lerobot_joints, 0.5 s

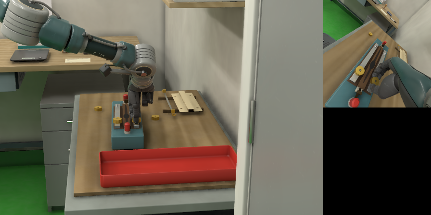R joints 60 59 -82 74 120 -64 -92, 504 -287 81, 1 0 -100, -1 100 0, 16, tips 16 29 124, 24 59 125, 6 61 125, -10 42 56, -22 42 51. Torso joints 792. Base. Camera 415 -1785 623, 10 94 -32, 99 -11 0
{"j1.pos": 59.9, "j2.pos": 59.4, "j3.pos": -82.1, "j4.pos": 73.9, "j5.pos": 120.1, "j6.pos": -63.7, "j7.pos": -92.2, "grip.pos": 17, "thumb_x.pos": 16.3, "thumb_y.pos": 29.0, "thumb_z.pos": 123.9, "index_x.pos": 24.2, "index_y.pos": 59.5, "index_z.pos": 125.5, "middle_x.pos": 6.5, "middle_y.pos": 61.4, "middle_z.pos": 125.1, "ring_x.pos": -10.1, "ring_y.pos": 42.2, "ring_z.pos": 56.0, "little_x.pos": -22.0, "little_y.pos": 42.1, "little_z.pos": 50.5, "t1.pos": 792.2, "forward.pos": 0.0, "left.pos": 0.0, "turn_left.pos": 0.0}

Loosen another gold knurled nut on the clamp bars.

{"j1.pos": 68.3, "j2.pos": 41.5, "j3.pos": -89.8, "j4.pos": 55.4, "j5.pos": 108.2, "j6.pos": -98.0, "j7.pos": -141.7, "grip.pos": 2, "thumb_x.pos": 14.7, "thumb_y.pos": 38.0, "thumb_z.pos": 121.9, "index_x.pos": 23.1, "index_y.pos": 55.4, "index_z.pos": 124.5, "middle_x.pos": 6.5, "middle_y.pos": 56.5, "middle_z.pos": 124.1, "ring_x.pos": -10.1, "ring_y.pos": 43.2, "ring_z.pos": 56.0, "little_x.pos": -21.6, "little_y.pos": 42.1, "little_z.pos": 50.4, "t1.pos": 791.7, "forward.pos": 0.1, "left.pos": 0.0, "turn_left.pos": 0.0}
